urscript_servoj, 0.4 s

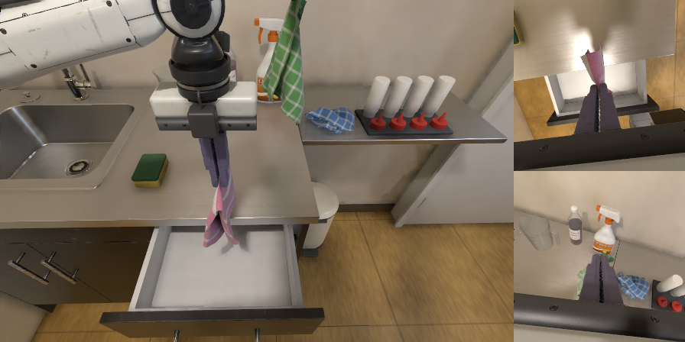R joints 116 21 -86 74 75 -73 -136, 681 -74 1289, 75 15 -64, 20 -98 1, 2. L joints 98 24 -82 98 99 -100 -104, 430 64 1061, 0 0 -100, 0 -100 0, 4. Torso joints 397. Base. Head 0 46. Camera 151 0 1367, 70 0 -72, 0 -100 0
servoj([2.0183, 0.3738, -1.4968, 1.2857, 1.3105, -1.2707, -2.3674]) # right
rq_move(251) # right
servoj([1.7142, 0.4111, -1.4337, 1.7165, 1.7272, -1.7382, -1.8135]) # left
rq_move(248) # left
set_torso([0.397])
set_base([0.000, 0.000, 0.0000])
set_head([0.0008, 0.8007])

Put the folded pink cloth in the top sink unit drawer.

rq_move(248) # right
servoj([1.7081, 0.4578, -1.4071, 1.8943, 1.7638, -1.7399, -1.6783]) # left
rq_move(243) # left
set_head([0.0008, 0.7992])
